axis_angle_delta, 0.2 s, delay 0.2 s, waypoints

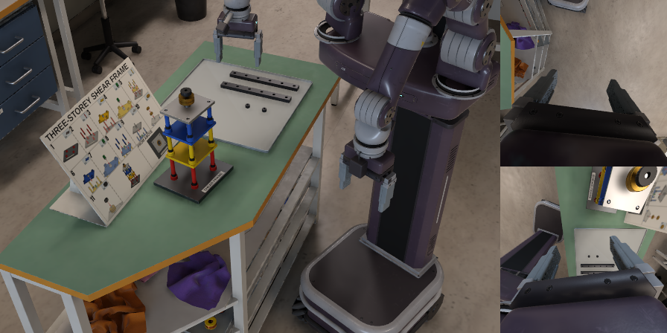R 333 -303 1144, 1 0 -100, 53 -85 1, 94. L 462 214 1075, 0 0 -100, 0 100 0, 94. Base. Camera 1354 778 2031, -53 -55 -65, -70 71 -2

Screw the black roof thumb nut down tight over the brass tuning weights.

done
